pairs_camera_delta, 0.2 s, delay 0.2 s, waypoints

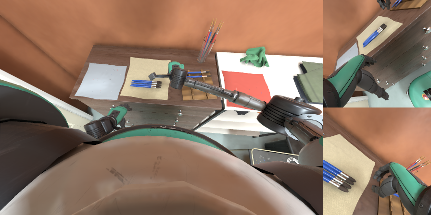R 53 -178 610, 1 17 99, 3 -99 16, 17, tips 15 31 124, 24 63 126, 6 63 126, -10 40 66, -22 39 59. L -184 61 573, 0 38 92, -15 91 -38, 96, tips 15 12 123, 21 -106 124, 4 -106 125, -13 -107 122, -28 -104 102. Base. Head 9 66. Camera 720, 0 -38 -92

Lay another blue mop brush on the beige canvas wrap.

R: position x=+77 y=-29 z=+10 rotation rx=+0.0 ry=-0.8 rz=-1.8 grip=-1 thumb thumb_x=+0 thumb_y=-1 thumb_z=+0 index index_x=+0 index_y=+0 index_z=+0 middle middle_x=+0 middle_y=+0 middle_z=+0 ring ring_x=+0 ring_y=+0 ring_z=+0 little little_x=+0 little_y=+0 little_z=+0 | L: position x=+0 y=+0 z=+0 | head pan=-0.2 tilt=-0.1
